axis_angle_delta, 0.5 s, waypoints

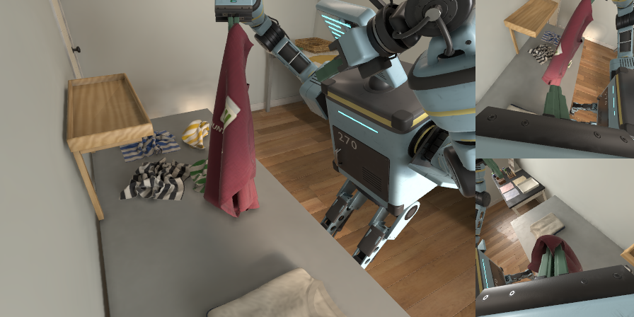R 492 -219 1442, 33 69 -65, 90 -43 0, 3. L 493 179 1447, 12 -75 -65, -99 -16 1, 0. Base. Camera 870 584 1611, -36 -75 -56, -90 44 0

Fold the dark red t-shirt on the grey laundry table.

right position: 1.2 0.8 1.6; rotation: 0.46 -0.42 -0.78 8.6; gripper: 0.1
left position: -1.1 -4.5 -4.1; rotation: -0.40 -0.25 0.88 10.0; gripper: 1.1
base: 0.0 0.0 0.0
